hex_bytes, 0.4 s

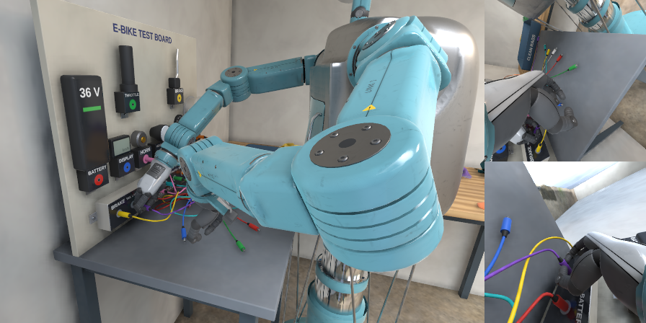R -254 365 683, -36 93 11, -29 0 -96, 1, tips 18 35 106, 19 57 107, 6 45 63. L -77 338 518, -41 91 3, -44 -17 -88, 11, tips 18 -28 107, 17 -66 108, 6 -43 74. Base. Camera 429, 1 30 95, 100 -4 0

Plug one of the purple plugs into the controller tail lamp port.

79B81A8467B579C768FFF800800800800800800800800800800800800800800800E09800800800800800800800800800800800800
